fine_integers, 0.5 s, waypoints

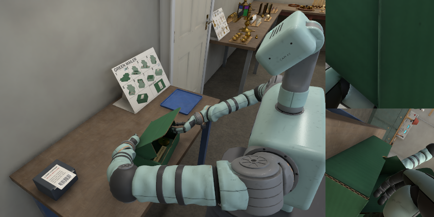R 455 -165 97, 94 19 -30, -17 98 10, 28, tips 13 14 104, 18 57 104, 3 52 104. L 600 5 67, 65 -31 -70, 16 95 -27, 22, tips 13 -22 104, 18 -56 106, 4 -57 105. Base. Camera 105 578 804, 39 -71 -58, -88 -48 0
45465,-16473,9726,-913,18787,2054,2780,1299,1412,10402,1792,5658,10401,343,5247,10446,60011,499,6696,604,23804,-4079,2158,1284,-2235,10444,1766,-5638,10575,352,-5668,10516,0,0,0

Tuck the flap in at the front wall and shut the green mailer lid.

42935,-17381,10542,-915,18787,2053,2256,1304,2200,10439,1748,5684,10469,316,5613,10513,60034,533,6632,567,23796,-4177,2259,1285,-2136,10444,1762,-5572,10557,357,-5629,10517,8,-2,-2
